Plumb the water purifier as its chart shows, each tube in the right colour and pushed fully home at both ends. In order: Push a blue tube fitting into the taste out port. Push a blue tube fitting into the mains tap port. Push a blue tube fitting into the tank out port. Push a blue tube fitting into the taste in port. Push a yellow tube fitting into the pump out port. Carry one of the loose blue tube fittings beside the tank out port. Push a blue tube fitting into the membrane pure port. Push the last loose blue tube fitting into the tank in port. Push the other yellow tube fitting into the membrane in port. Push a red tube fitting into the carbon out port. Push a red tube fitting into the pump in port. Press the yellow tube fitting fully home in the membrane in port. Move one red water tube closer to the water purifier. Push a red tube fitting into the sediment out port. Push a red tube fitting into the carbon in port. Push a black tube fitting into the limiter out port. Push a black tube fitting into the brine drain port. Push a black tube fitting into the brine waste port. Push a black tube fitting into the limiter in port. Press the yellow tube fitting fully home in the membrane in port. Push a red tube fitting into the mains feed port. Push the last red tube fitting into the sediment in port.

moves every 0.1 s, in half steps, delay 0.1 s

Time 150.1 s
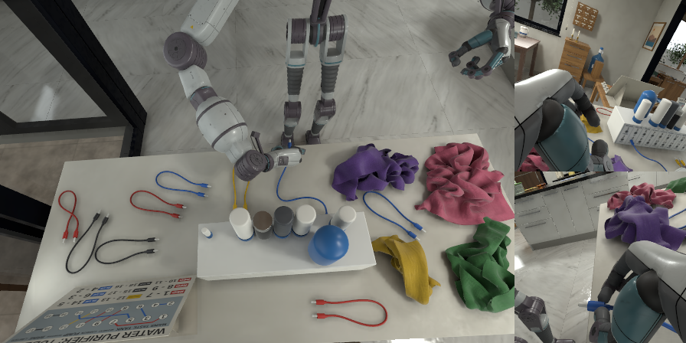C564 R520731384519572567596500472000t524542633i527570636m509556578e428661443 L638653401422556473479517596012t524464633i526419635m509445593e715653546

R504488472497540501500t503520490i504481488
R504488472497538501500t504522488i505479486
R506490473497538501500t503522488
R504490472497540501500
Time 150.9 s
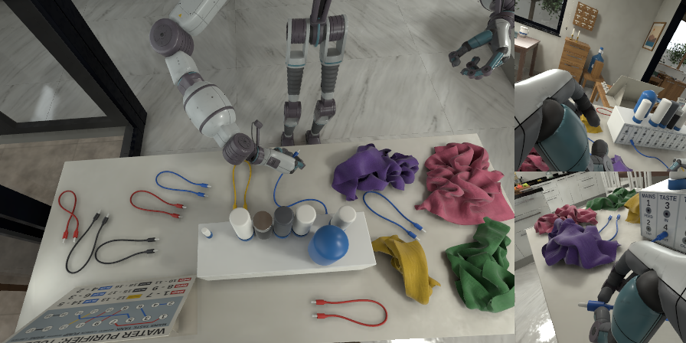C564 R523727371548574548569501428000t524542633i527570636m509556578e418657453 L638653401422556473479517596012t524464633i526419635m509445593e715653546

R506490473497540501500e475474513
R506490473499540502500
R504488472498538503500
R504488472498538503500
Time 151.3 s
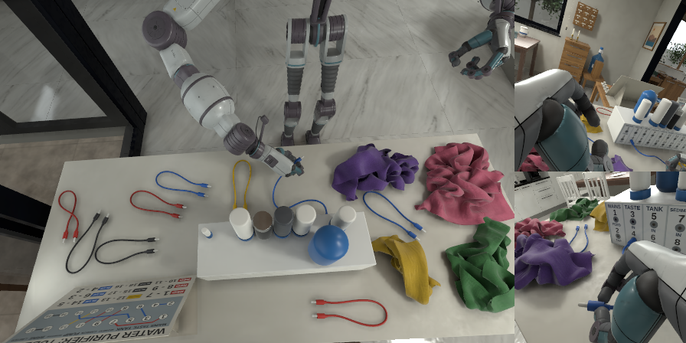C564 R524724364559575529543501410000t524542633i527570636m509556578e412650455 L638653401422556473479517596012t524464633i526419635m509445593e715653546

R506490473498538503500e490480501
R506490475499536502500
R505490477497532501500
R507492478498532503500
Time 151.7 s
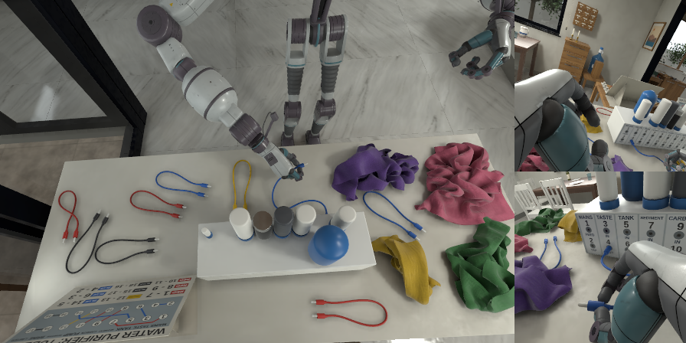C564 R526722358564576513519501402000t524542633i527570636m509556578e411648456 L638653401422556473479517596012t524464633i526419635m509445593e715653546

R511494479498536503500
R514496478498540503500
R516496479498540503500
R519498481500540504500
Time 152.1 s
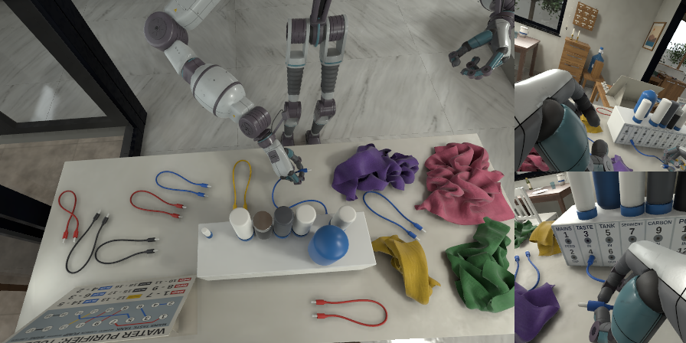C564 R528720353564577496493501400000t524542633i527570636m509556578e416662462 L638653401422556473479517596012t524464633i526419635m509445593e715653546

R522502484500540504500
R525504487500540504500e556574510
R528504490500540504500
R530506491501540503500
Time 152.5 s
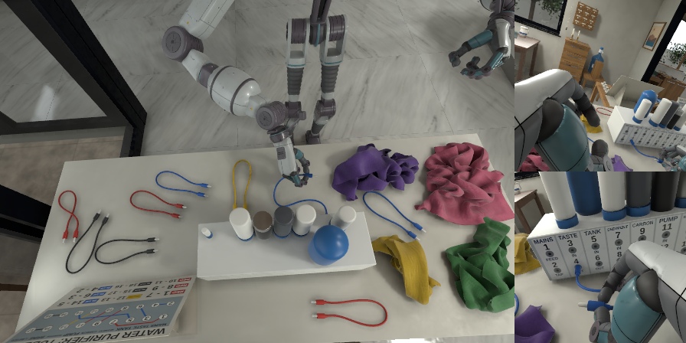C564 R533720349559578479466501406000t524542633i527570636m509556578e427677464 L638653401422556473479517596012t524464633i526419635m509445593e715653546

R532510494501538503500
R534508496500538504500
R534508496501540506500e587560490
R535508494502540504500e591554485
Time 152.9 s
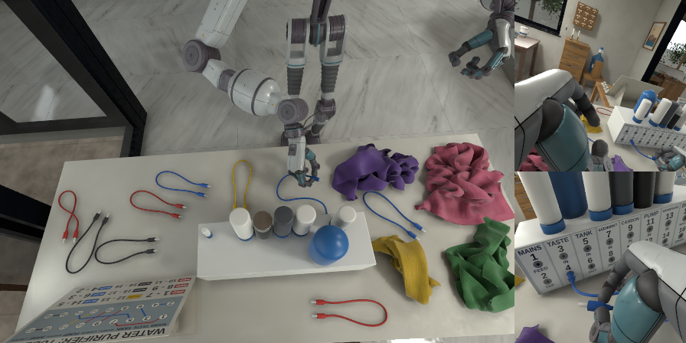C564 R538721347552578466444501417000t524542633i527570636m509556578e438687464 L638653401422556473479517596012t524464633i526419635m509445593e715653545

R535510494502538504500e595550482
R535512497502538504500e597546482
R537510495502540504500e601540479
R537508495502540504500e602534478
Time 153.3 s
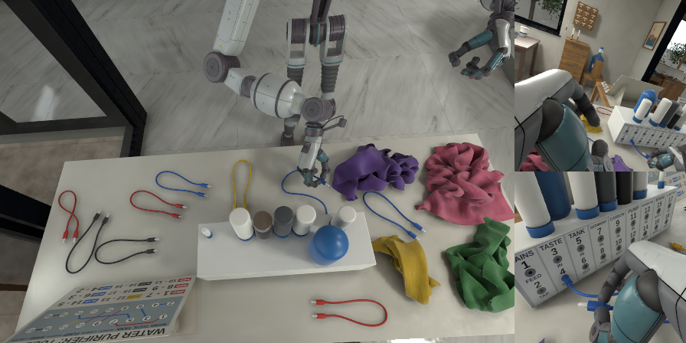C564 R545723345538579452421501438000t524542633i527570636m509556578e462699460 L638653401422556473479517596012t524464633i526419635m509445593e715653545

R537510495504540505500e603528476
R535508494504538505500
R536506492503538502500
R536512492503538502500
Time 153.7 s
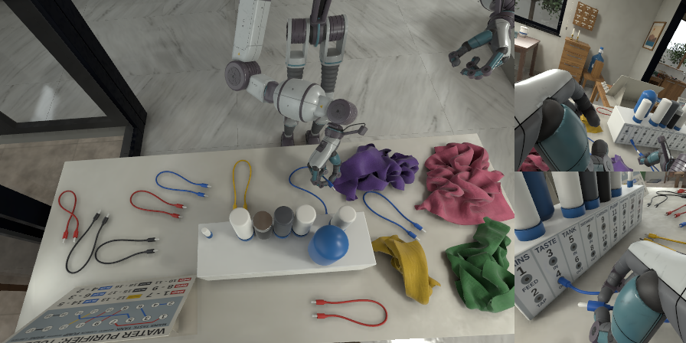C564 R552724343523580445407500463000t524542633i527570636m509556578e483704456 L638653401422556473479517596012t524464633i526419635m509445593e715653545

R537516486505538503500
R535522475505536503500e599492464
R530530457503530502500e586482458
R521534452502518501500
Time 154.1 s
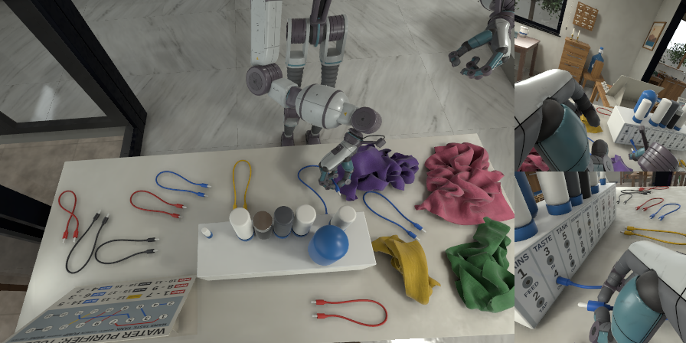C564 R558727339509581442401501486000t524542633i527570636m509556578e499704451 L638653401422556473479517596012t524464633i526419635m509445593e715653545

R511530457502508501500
R504520472
R500508488
hold
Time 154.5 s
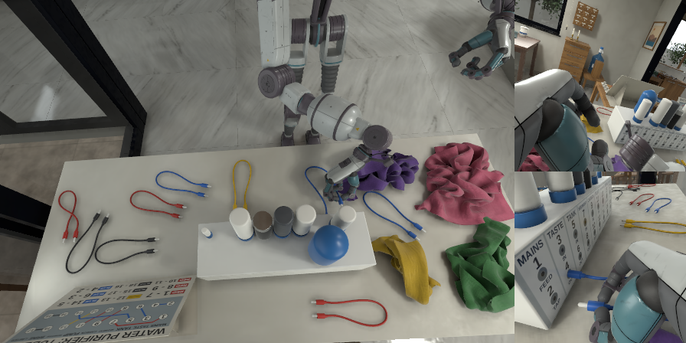C564 R560733330503582443400500494000t524542633i527570636m509556578e509701445 L638653401422556473479517596012t524464633i526419635m509445593e715653545

Rt503518490i504482489
R500500500t503514493i503486492m500501498
Rt502510495i502489494
R501500491500504500500i502490494m500500499
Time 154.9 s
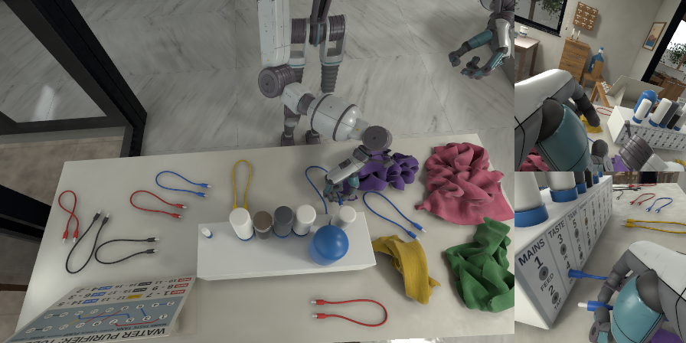C564 R560733330503582443400500494001t524542633i528570636m509557577e509701445 L638653401422556473479517596012t524464633i526419635m509445593e715653546

R502500478500512500500m500499501
R506500466500514500500
R507500459500512500500t502511495i502489494
R504500464t502513494i502487493m500500501
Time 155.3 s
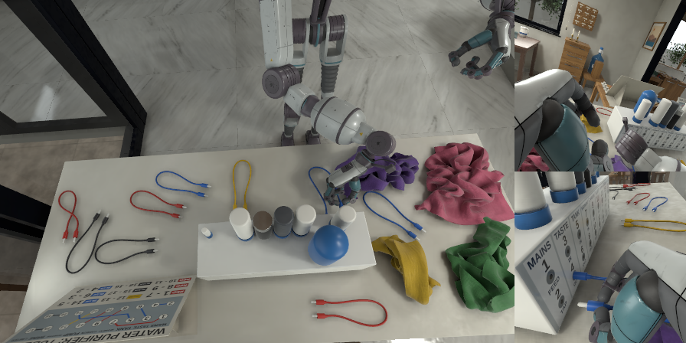C564 R561733326500582442400500501000t524542633i528570636m509556577e514699442 L638653401422556473479517596012t524464633i526419635m509445593e715653546

R502498475t503516492i503485491
R500500486t503518491i504483490
R500498488t502514493i503486492e500490488
R501498491t501510496i502490495m500500499
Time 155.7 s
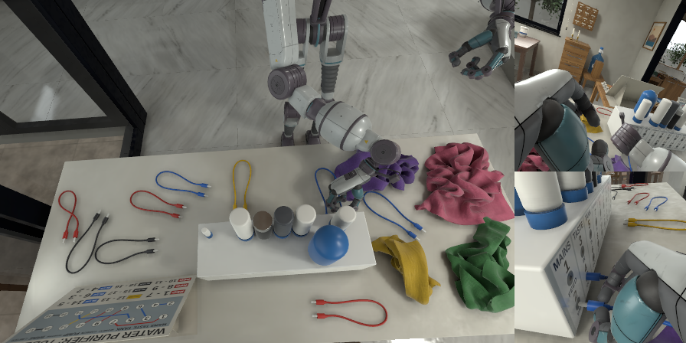C564 R561734320498582443400500503000t524542633i527570636m509556578e518695437 L638653401422556473479517596012t524464633i526419635m509445593e715653546

R500500493t502512494i503488493
R499502497500500500500t503514493i503486492m500501500
Rt503517492i503484490m500500501
Rt503519490i501481488
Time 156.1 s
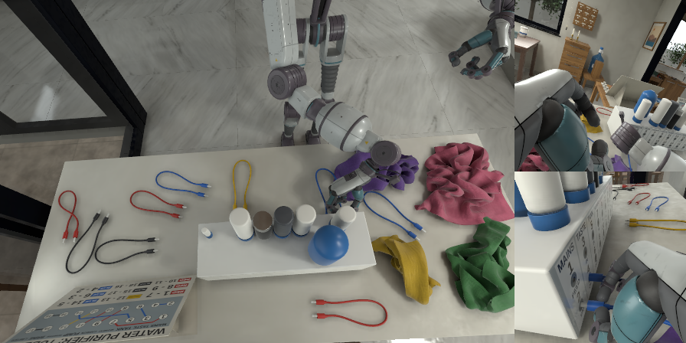C564 R561733319498582442400500504000t524542633i531570636m509556578e518694437 L638653401422556473479517596012t524464633i526419635m509445593e715653546

Rt504521489i501480486
Rt505519491i504482489
Rt505521489i505480487
R500502496500502500500i505479486
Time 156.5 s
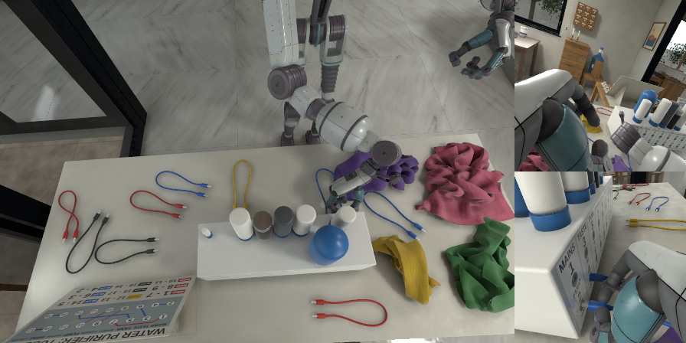C564 R561733319498582442400500503000t523543633i527570636m509556578e518694437 L638653401422556473479517596012t524464633i526419635m509445593e715653546

R499502490500504500500e504488483
R500500486500508500500e504478472
R499498480500514500500e510468462
R497500482502520501500e520462458
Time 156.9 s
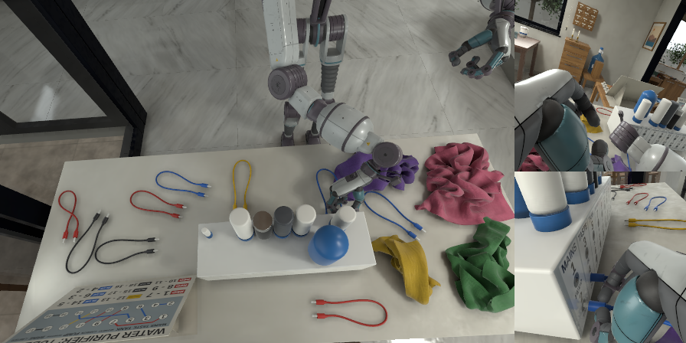C564 R561733317496581442400500508000t523543633i527570636m509556578e519691432 L638653401422556473479517596012t524464633i526419635m509445593e715653546

R497496482502522501500e523458457
R497498479501518498500e519460463
R492500478501512498500t506521489e512468470
R490502479e506474475
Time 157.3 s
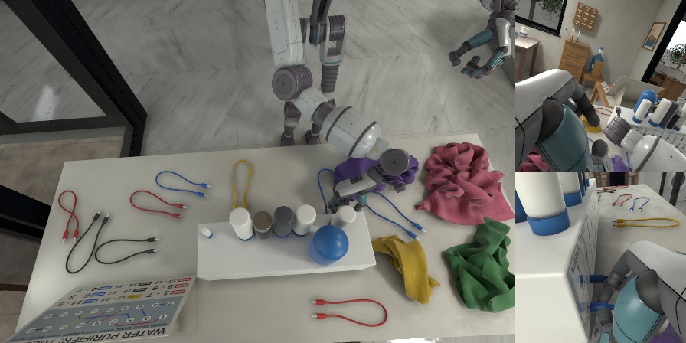C564 R562733316489581443402500519000t521543632i527570636m509556578e522686427 L638653401422556473479517596012t524464633i526419635m509445593e715653546

R489506481500504500500e500480481
Re497482482
R491504485
R493500488503502499500e498488484
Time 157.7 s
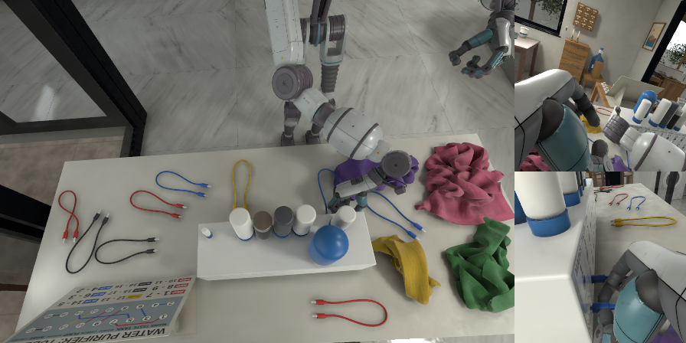C564 R561733315487581443402500522000t519543632i527570636m509556578e522682424 L638653401422556473479517596012t524464633i526419635m509445593e715653546

hold
hold
hold
hold
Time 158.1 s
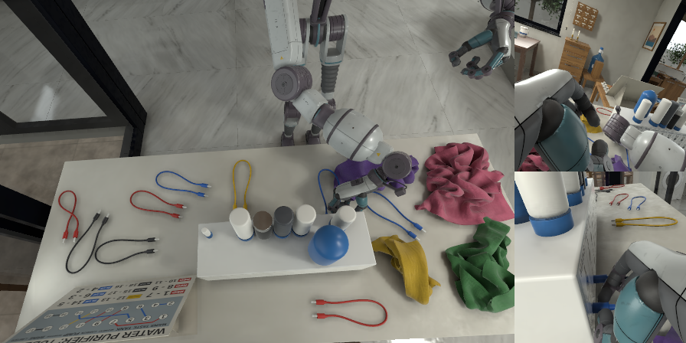C564 R561733315488581443402500522000t519542632i527570636m509556578e521681423 L638653401422556473479517596012t524464633i526419635m509445593e715653546

R496500495t504511495i502489494
R499500497500500500500t500499500i500499500e495492492
R501500498i500501500e494492491
R500500500t500499500
R496494502500496500500i500501500
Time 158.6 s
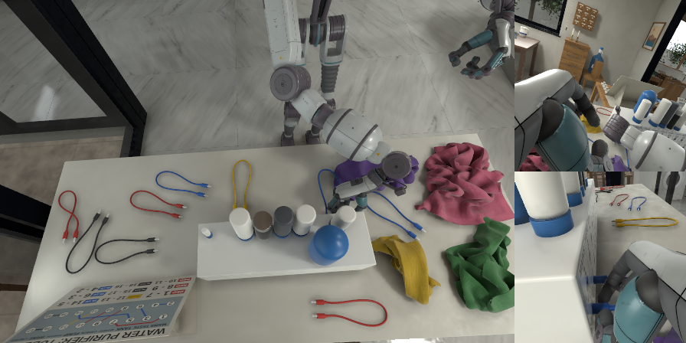C564 R561733315488581443402500522002t518541633i527570636m509556578e520681422 L638653401422556473479517596012t524464633i526419635m509445593e715653545

R494484510500488500500t501499500i500502500
R493476522497480501500t500495500i499505500m500500501
R496468536496474500500t503491502i499510499m500499506
R495458552496470500500t504494500i499508499m500500507
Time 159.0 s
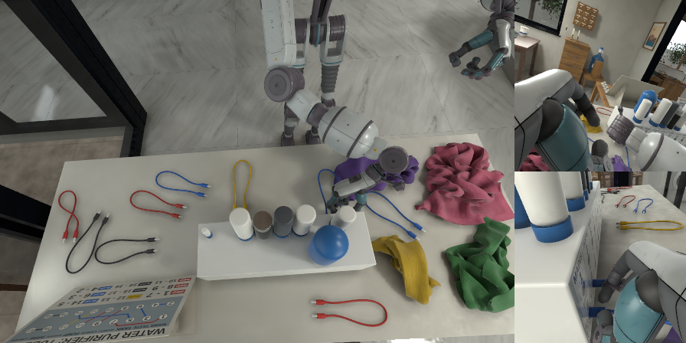C564 R561729318493581441401500511007t519538633i527575636m509556579e508685425 L638653401422556473479517596012t524464633i526419635m509445593e715653546

R497448564497468501500t504499500m500500507e404520527
R496448576497472501500t503502500m500500507e412514526
R496448581497480501500m500499506e427512525
R495450585498488499500t501501500m500499505e446512525
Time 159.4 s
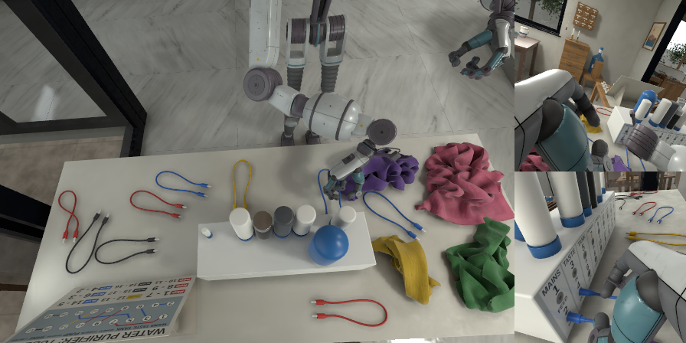C564 R560718332506579439401500490013t523535633i526581635m509555589e490689431 L638653401422556473479517596012t524464633i526419635m509445593e715653546

R495452585500494500500e468522534
R497458574e504546557
R499468564e543574589
R500470559e565582606
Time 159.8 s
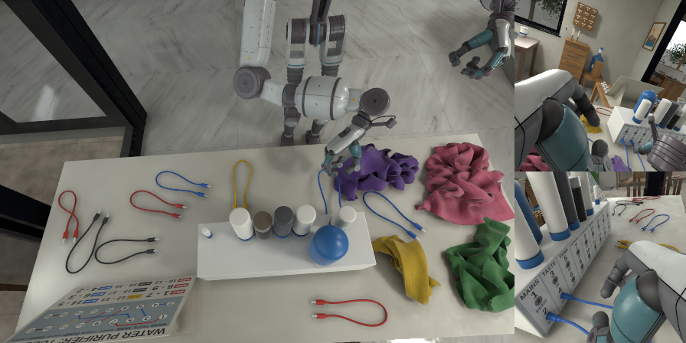C564 R560709347509579439401500485012t524536633i526581635m509554592e487694438 L638653401422556473479517596012t524464633i526419635m509445593e715653546

R498462570500502500500e574576614
R495458582e576566618
R493460581e570552609
R494462572e562536592
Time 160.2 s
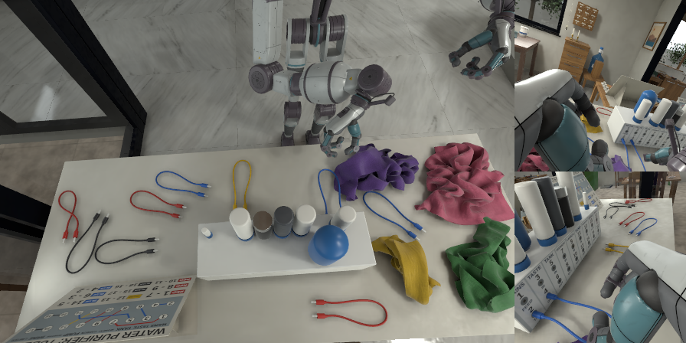C564 R559701362510579440401501485011t524536633i526581635m509554593e501709461 L638653401422556473479517596012t524464633i526419635m509445593e715653546

R497472557e548524569
R499480542e535514549
R499490523e520508527
hold
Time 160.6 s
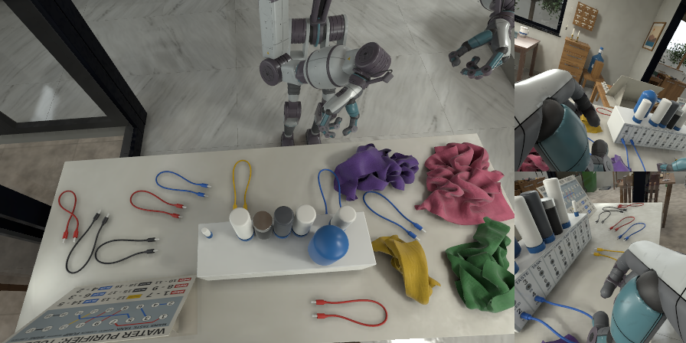C564 R558694376509579439401500485011t524536633i526581635m509554593e512715478 L638653401422556473479517596012t524464633i526419635m509445593e715653546

R500500500
hold
hold
B500498500
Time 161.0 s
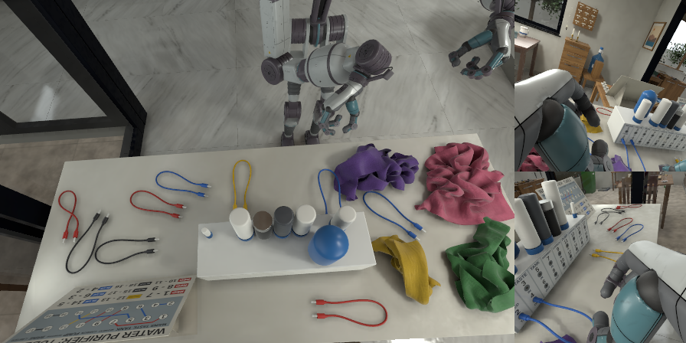C564 R558694376509579439401500486011t524536633i526581635m509554593e512715478 L638653401422556473479517596012t524464633i526419635m509445593e715653546

B500494500
B500489501
B500484501
B500479501
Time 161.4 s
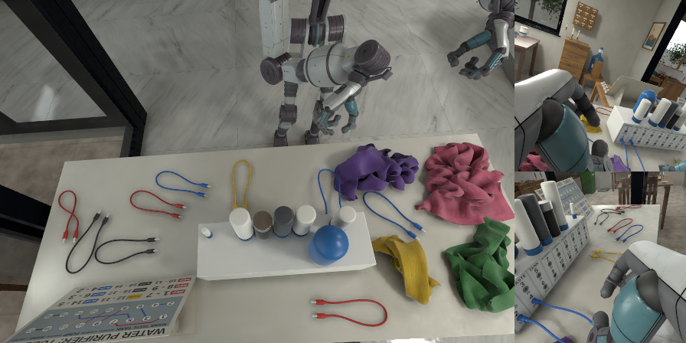C564 R556694376509579439401500486011t524536633i526581635m509554593e510715478 L636653401422556473479517596012t524464633i526419635m509445593e713653546

B500475501
B500472502
B500469502
B500466502
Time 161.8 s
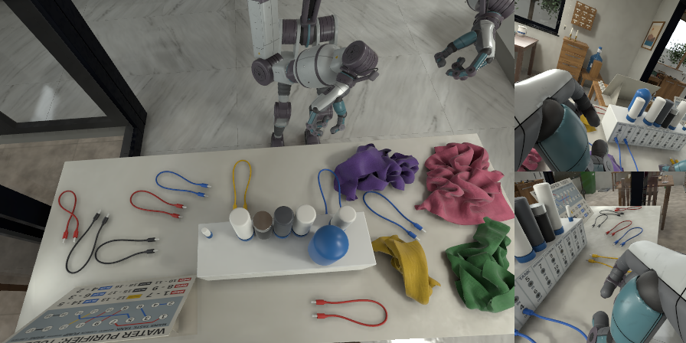C564 R545694376509579439401500485011t524536633i526581635m509554593e496715477 L625653401422556473478517596012t524464633i526419635m509445593e699653546

B500464502
B500463502
B500463502
B500462502
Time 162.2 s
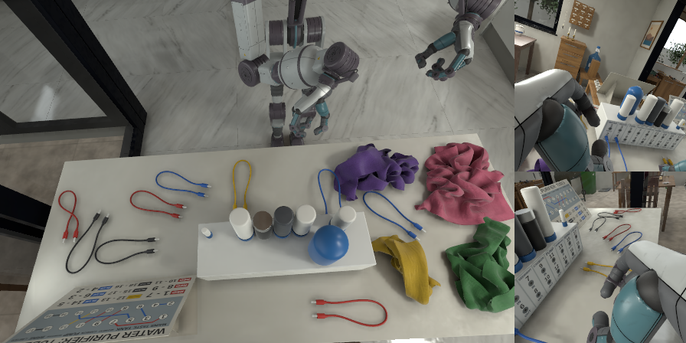C564 R532694375509579439401500485011t524536633i526581635m509554593e485715476 L612653401422556472478517596012t524464633i526419635m509445593e687653546

B500463502
B500464502
B500465502
B500467501
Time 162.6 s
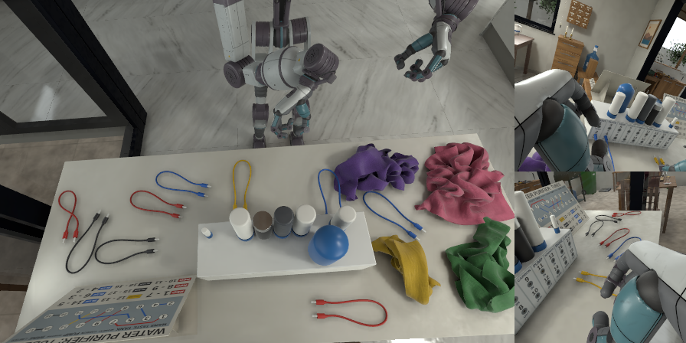C564 R515694374510579439401500484011t524536633i526581635m509554593e465715475 L594653400422556472477517596012t524464633i526419635m509445593e667653546

B500471501
B500475501
B500478502
B500482501
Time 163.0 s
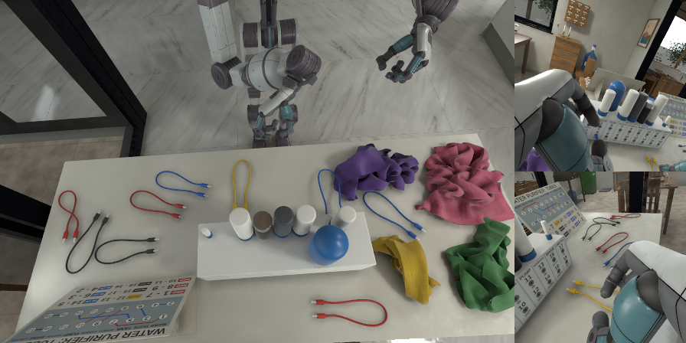C564 R504694374510579439401500484011t524536633i526581635m509554593e456715474 L584653400423556471477517596012t524464633i526419635m509445593e658653546

B500487501
B500492500
hold
hold
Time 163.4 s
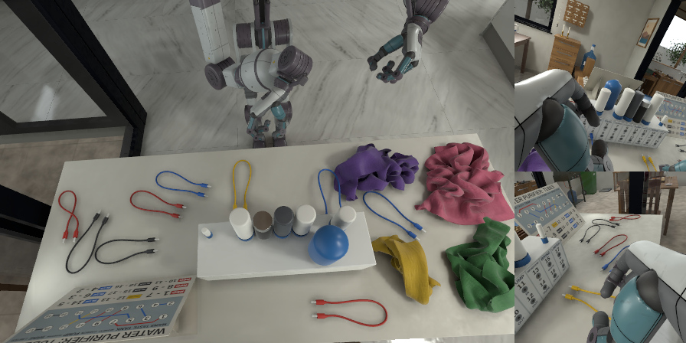C564 R498694373510579439401500484011t524536633i526581635m509554593e450715474 L578653400423556471477517596012t524464633i526419635m509445593e652653546

hold
hold
hold
hold
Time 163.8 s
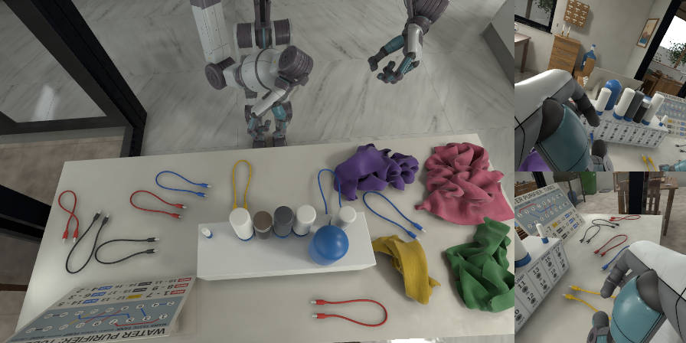C564 R499694373510579439401500484011t524536633i526581635m509554593e450715474 L579653400423556471477517596012t524464633i526419635m509445593e652653546

hold
hold
R486508496500494500500
R466516490498486499500
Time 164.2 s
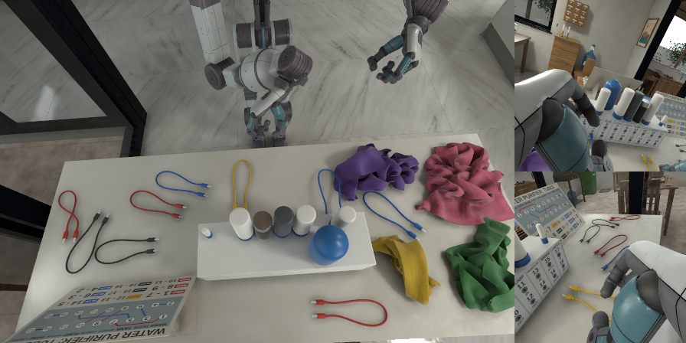C564 R499694373510579439401500484011t524536633i526581635m509554593e450715474 L578653400423556471477517596012t524464633i526419635m509445593e652653546

R445526486498478499500
R432532485497472498500e389502536
R421536482496468500500e364496541
R416538479496464500500e354486546
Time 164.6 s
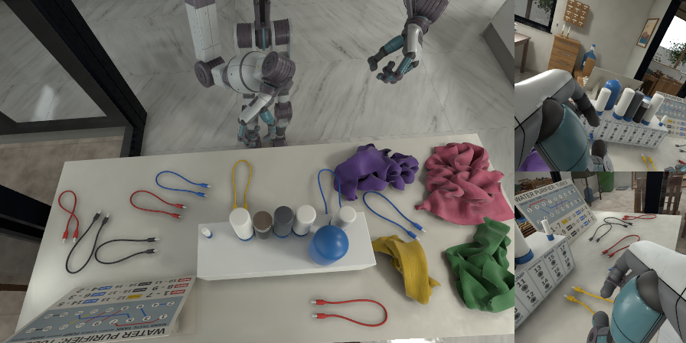C564 R489699371519578441405500469011t524536633i526581635m509554593e435716479 L578653400423556471477517596012t524464633i526419635m509445593e652653546

R413542477495462497500e349474550
R413540477496462495500e345462548
R411542479496464495500e346448544
R411540479495464497500e349436539
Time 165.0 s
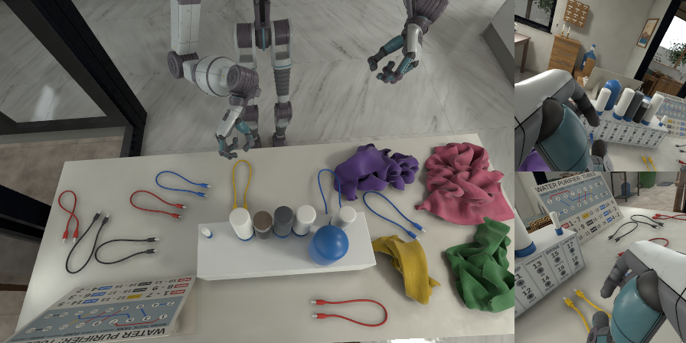C564 R472707366535577446416500445011t524536633i526581635m509554593e404711488 L578653400423556471477517596012t524464633i526419635m509445593e652653546

R411542479495462497500e354424535
R413542477496462495500e364414527
R413540477496464495500e373404516
R411540476498464496500
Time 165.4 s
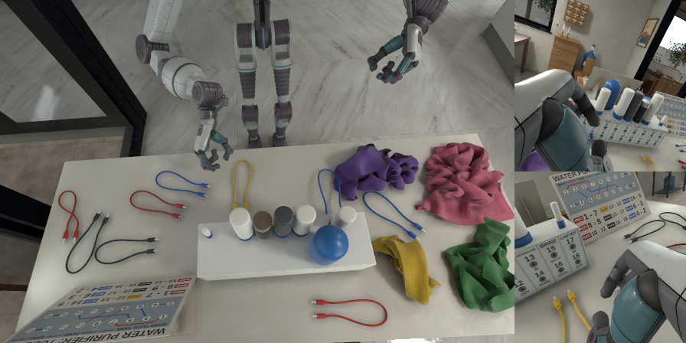C564 R452717361552574457436500423012t524536633i526581635m509554593e367691495 L578653400423556471477517596012t524464633i526419635m509445593e652653546

R413542477499462494500
R414540478499464494500
R419538479499466494500e417388466
R428532480498470496500e430390453
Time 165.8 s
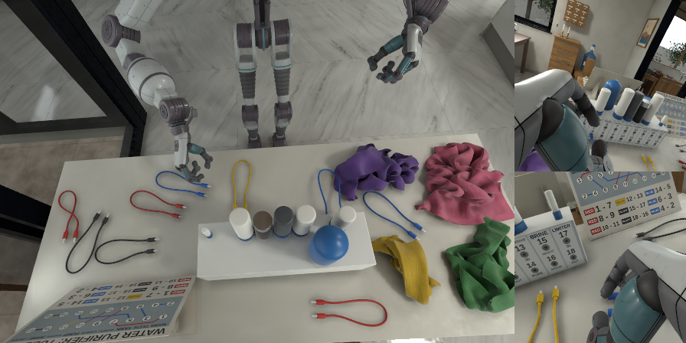C564 R435726357563573472459500409012t524536633i526581635m509554593e347669491 L578653400423556471477517596012t524464633i526419635m509445593e652653546

R441524484498476496500
R455520488499484497500
R473510494501492498500
hold
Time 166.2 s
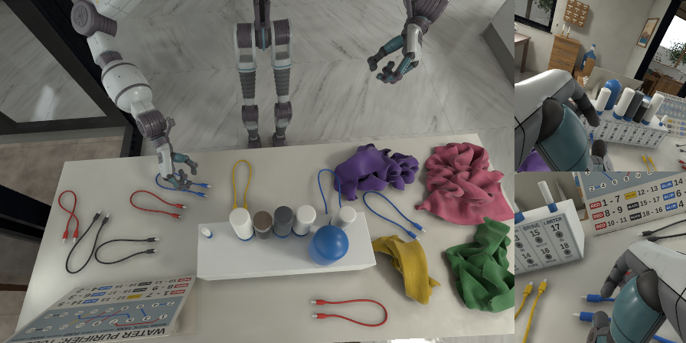C564 R425730354568571481473500404011t524536633i526581635m509554593e341656483 L578653400423556471477517596012t524464633i526419635m509445593e652653546

hold
R502502501500500500500
R503502499
R514508497493500503500
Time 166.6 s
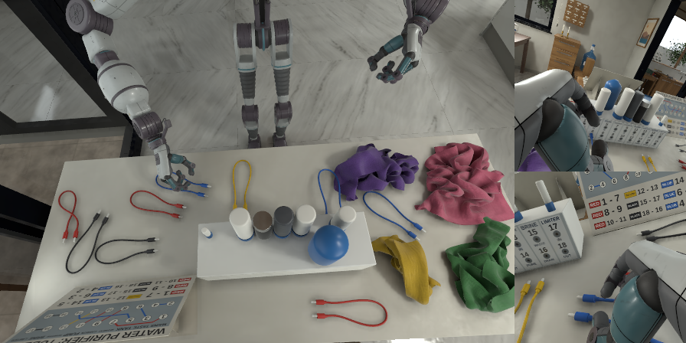C564 R424730354568571482474500403012t524536633i526581635m509554593e340653482 L578653400423556471477517596012t524464633i526419635m509445593e652653546

R528514494486500503500
R538522493482498505500
R539524492481500504500
R533530493486500503500
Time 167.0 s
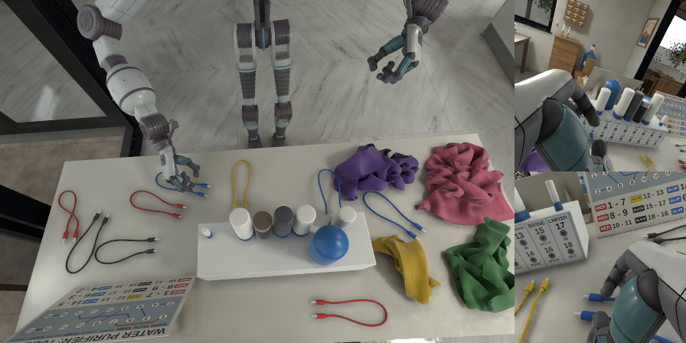C564 R429733353567571477475492403012t524536633i526581635m509554593e345663485 L578653400423556471477517596012t524464633i526419635m509445593e652653546

R521534497492500502500
R509526497
R503522502
R502510504500496500500
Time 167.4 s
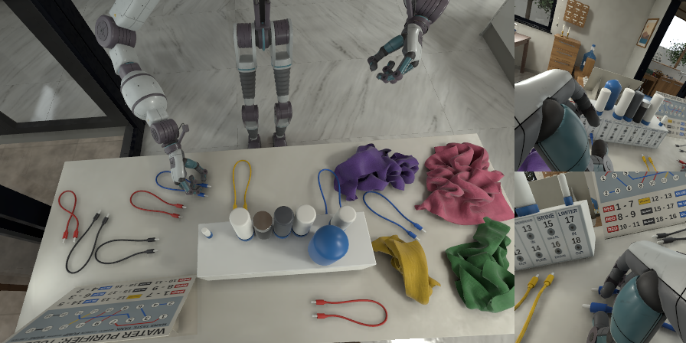C564 R434740352566570472476484404012t524536633i526581635m509554593e352674488 L578653400423556471477517596012t524464633i526419635m509445593e652653546

R502510511500492500500
R504510512503490499500
R505512515507490500500i500499500
R503516509516492498500t498498501
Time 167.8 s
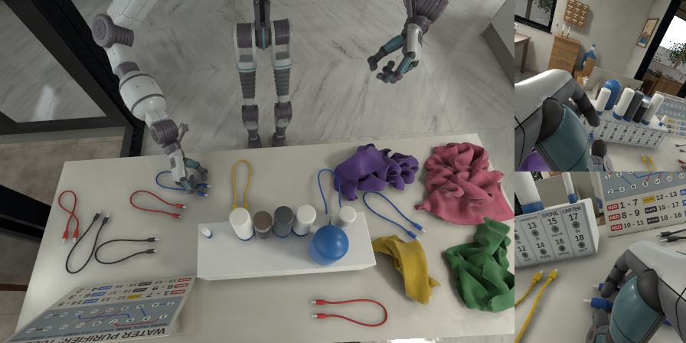C564 R434740353567570475480484403010t525537633i526581635m509554593e349670486 L578653400423556471477517596012t524464633i526419635m509445593e652653546

R502520504522496495500i500499501
R499522502522498495500
R501526503519500496500i498503502m499500501
Ri497505503
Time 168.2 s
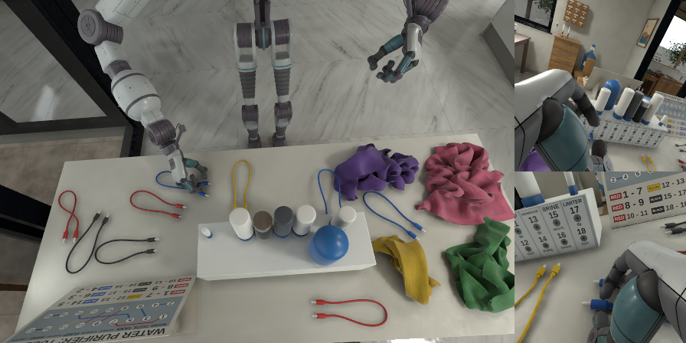C564 R434740355569571484483494402009t524535634i528576633m509554593e345660477 L578653401423556471477517596012t524464633i526419635m509445593e652653546

Ri497507503
Ri497507503
R503520499508498498500t499500500i498505501
Ri498505501m501500500
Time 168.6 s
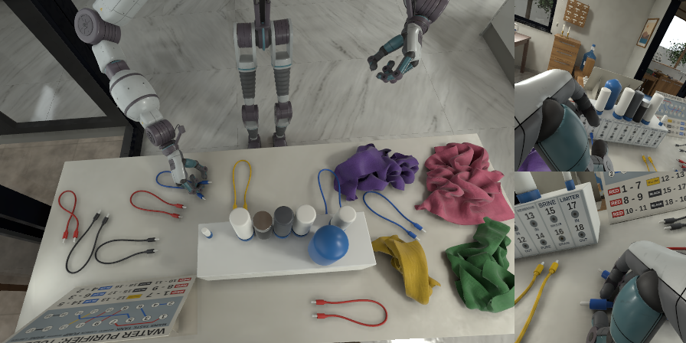C564 R434741355568571485482497402011t525535633i526580636m508554593e344659476 L578653400423556471477517596012t524464633i526419635m509445593e652653546

hold
hold
hold
R503514502498500496500t499501500i499504501
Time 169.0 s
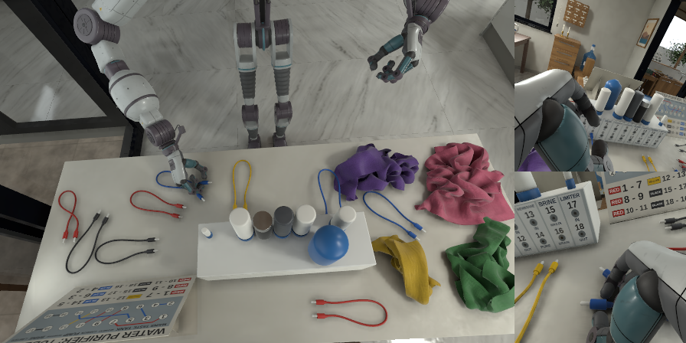C564 R434741355568572486483497402011t525535633i526580636m508554593e344659476 L578653400423556471477517596012t524464633i526419635m509445593e652653546

R503508502489500498500
R503504502484498499500m501500501
R502500501484500499500i499502500m501500500
R500500500488502500500i499500499
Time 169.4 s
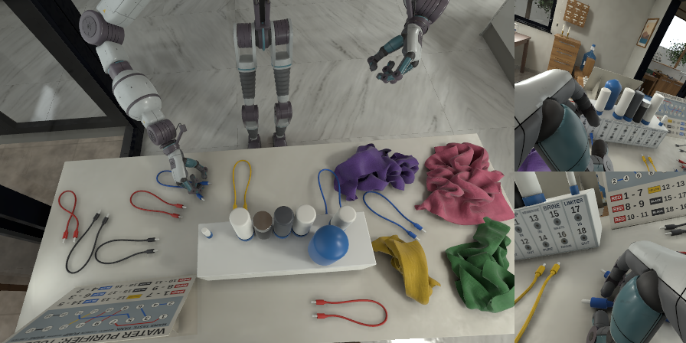C564 R434740355568571480484487402013t525536633i525584637m509554593e347666483 L578653400423556471477517596012t524464633i526419635m509445593e652653546

R500504500496500500500t498500500i500498499
R502508504498494499500t498500500i500497499
R502508508501488498500m499500500
R503510514503486499500i500498500
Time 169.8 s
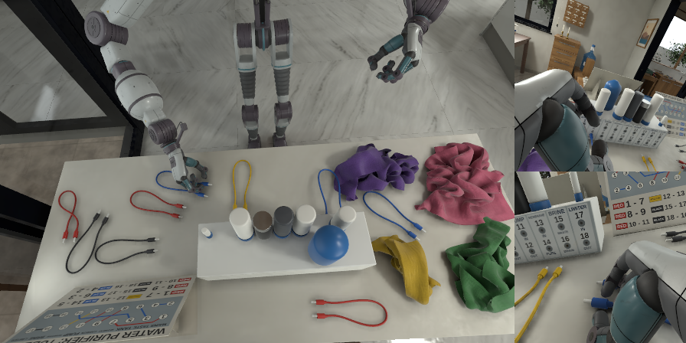C564 R435740355568570478485484402011t524537633i526582636m509555593e347666483 L578653400423556471477517596012t524464633i526419635m509445593e652653546

R499510516506488499500t498497501i500499500
R499514513513492499500
R497516508518496497500t497495501
R498516503518498497500
